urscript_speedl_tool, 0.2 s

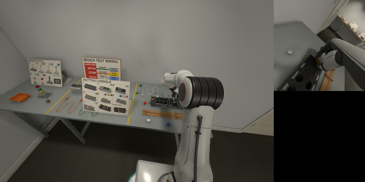R 364 651 612, 2 100 0, 100 -2 4, 0, tips 8 50 177, 35 78 178, 10 64 98, -14 59 89, -31 57 80. Base. Head 8 41. Camera 1578, 0 66 75, 100 0 0

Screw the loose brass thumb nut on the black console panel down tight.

speedl(in_tool([0.000, 0.000, 0.000, 0.00, 0.00, 0.00]), a=5)
rq_move(255)
set_thumb([0.015, -0.005, -0.005])
set_index([-0.018, 0.007, -0.004])
set_middle([0.000, 0.000, 0.000])
set_ring([0.000, 0.000, 0.000])
set_little([0.000, 0.000, 0.000])
set_base([0.000, 0.000, 0.00])
set_head([0.00, 0.00])
